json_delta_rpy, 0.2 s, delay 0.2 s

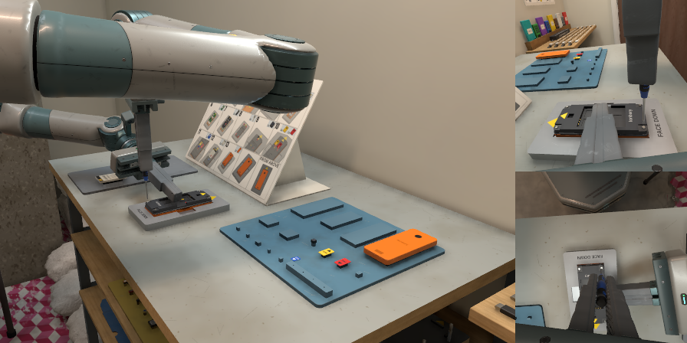R 463 -179 115, 0 0 -100, 63 78 0, 13. L 505 -216 40, -27 -90 -33, -96 29 0, 0. Base. Camera -183 -811 402, 82 47 -33, 50 -87 0

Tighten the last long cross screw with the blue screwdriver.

{"right": {"position": {"x": 0.1, "y": 0.4, "z": 0.0}, "rotation": {"roll": 0.0, "pitch": 0.0, "yaw": 24.3}, "grip": 0.00}}
